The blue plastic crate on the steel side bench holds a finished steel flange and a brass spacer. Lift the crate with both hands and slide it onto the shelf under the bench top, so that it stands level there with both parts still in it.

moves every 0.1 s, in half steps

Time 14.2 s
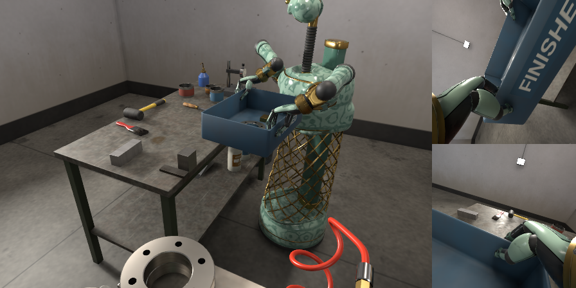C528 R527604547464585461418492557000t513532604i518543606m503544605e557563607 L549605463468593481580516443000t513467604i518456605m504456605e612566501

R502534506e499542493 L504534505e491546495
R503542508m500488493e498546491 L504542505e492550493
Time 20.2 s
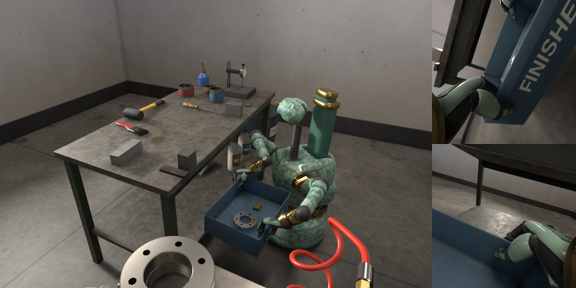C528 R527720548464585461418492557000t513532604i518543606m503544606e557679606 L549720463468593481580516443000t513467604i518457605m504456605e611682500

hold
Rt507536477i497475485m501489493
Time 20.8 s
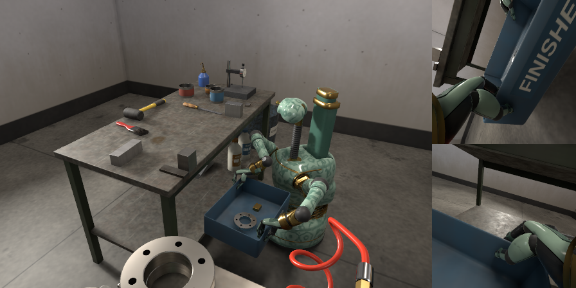C528 R526720547464585461418492557000t512532604i518542606m501543605e557679606 L549720463468593481580516443000t513467604i518457605m504456605e611683500

R483526495 L488526494
R479538496 L483536495498498501500
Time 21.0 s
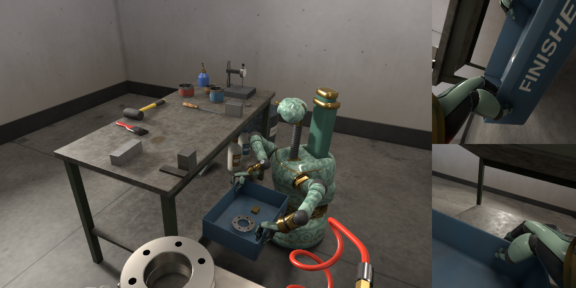C528 R524725546464585461418492557000t512532604i518542606m501543605e555681605 L547725461468593481581516443000t513467604i518457605m504456605e609684499

R473548498 L475548497
R466554502 L466554499
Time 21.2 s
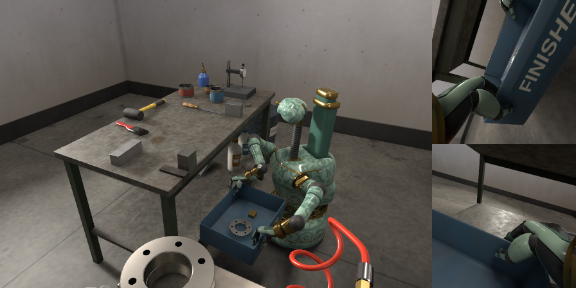C528 R520731545464585461418492557000t512532604i518542606m501543605e553684604 L543731461468593481581516443000t513468604i518457605m504456605e608686497

R452558507 L454558506
R443558515 L444558514
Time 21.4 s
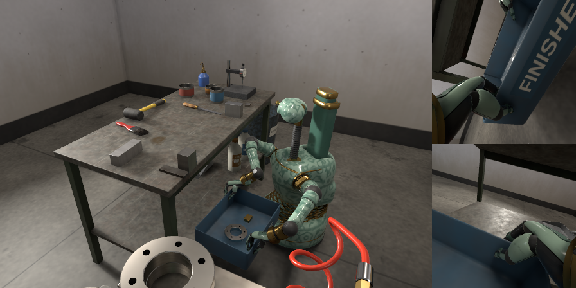C528 R514738546465585461418492557000t512532604i518542606m501543605e551687603 L537739461468593481581516443000t513468604i518457605m504456605e604690496

R434552527 L436550525
R430542538 L431540535
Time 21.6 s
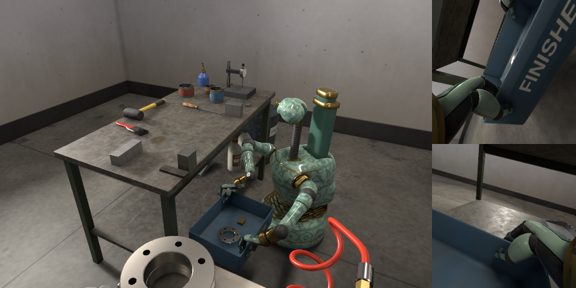C528 R506744549465585461418492557000t512532604i518542606m501543605e547691604 L529745464468593481581516443000t513468604i518457605m504456605e599693496

R431530548498498501500 L432528546
R430518556 L434518555
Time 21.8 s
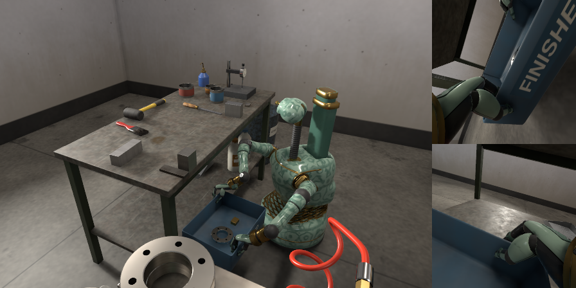C528 R499748554465585460418492556000t512532604i518543606m501543605e543693608 L522748469468593480581515443000t513468604i518457605m504456605e593695497

R430508563 L436506561
R434502568 L440500566501498502500
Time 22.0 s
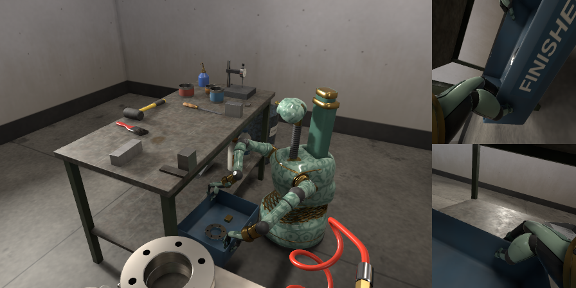C528 R493749559465585460418492556000t512532604i518542606m501543605e540694614 L516749474469593480581515443000t513468604i518457605m504456605e589695500

R439496571500498500500 L444494570
R442492572 L449492571498498501500e458494534
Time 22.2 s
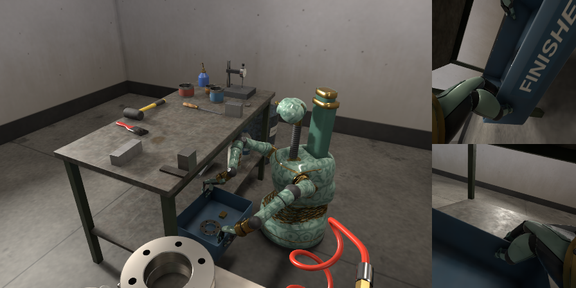C528 R484749568466585459417493555000t512532604i518542606m501543605e538694620 L508749484469593480582516444000t513468604i518457605m504456605e585694503

R448492567 L457492568e462494536
R457496562501498502500 L465496561e465500530
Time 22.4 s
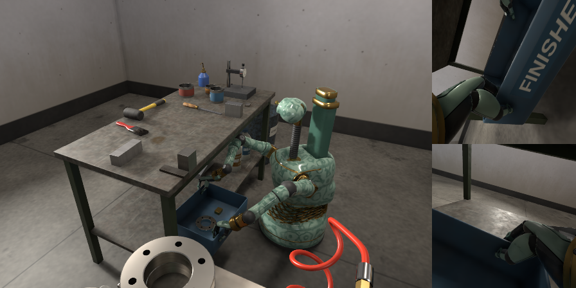C528 R478749575466585459417493555000t512532604i518542606m501543605e537694626 L503749491469593480582515445000t513468604i518457605m504456605e581692507

R464502554 L471504554501498502500
R467510549 L475510548
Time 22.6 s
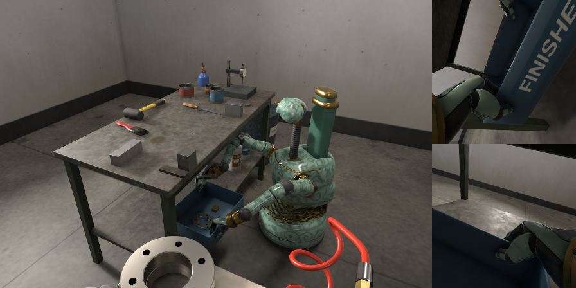C528 R474750580466585459416492554000t512532604i518542606m501543605e536695630 L500751496469593480582516445000t513468604i518457605m504456605e579692510

R472516545 L476514544500498500500
R476518544 L480516542
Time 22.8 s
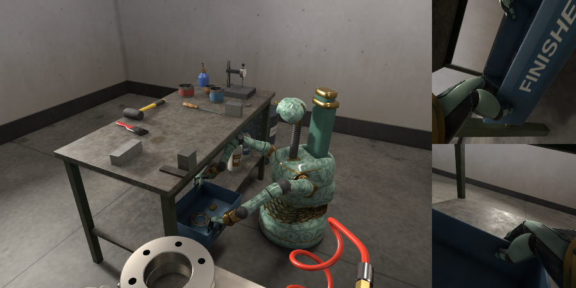C528 R471753585466585460416492554000t512532604i518542606m501543605e535697633 L497753501469593480583515446000t513468604i518457605m504456605e576693512

R475516543498498501500 L481516543
R475516543 L481516543500498503500
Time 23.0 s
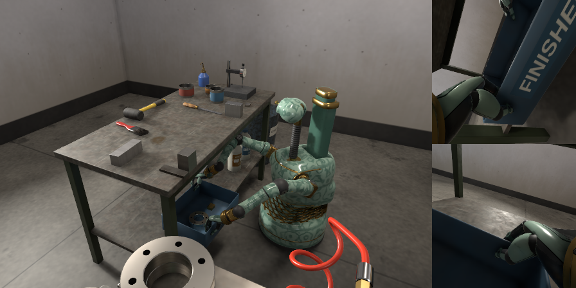C528 R469755588466585459416492554000t512532604i518542606m501543605e534699635 L495755504469593480583515446000t513468604i518457605m504456605e574694514

R476514544500498500500 L481514543
R475510546 L481512543
